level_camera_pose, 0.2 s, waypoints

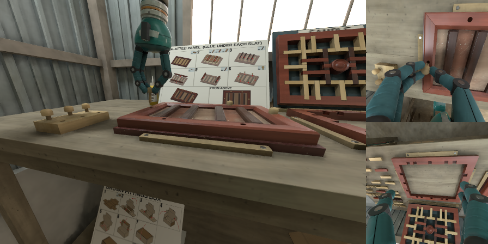R 428 -106 87, 24 94 24, -95 17 26, 126, tips 0 -75 146, 12 74 147, -12 74 147. L -86 9 343, -14 99 4, 96 14 -25, 8, tips 0 12 145, 12 -12 146, -12 -12 147. Base. Head 14 17. Camera 96, 0 30 96, 100 0 0
R607473272524594524405517526126t500500500i500500500m500500500 L478502336486599504596514475008t500500500i500500500m500500500 B500500500 E500500

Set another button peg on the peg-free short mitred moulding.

R607473272523594523405517526126 L478507336486599503596514474000t500489495i500506498m500510496 B499500500
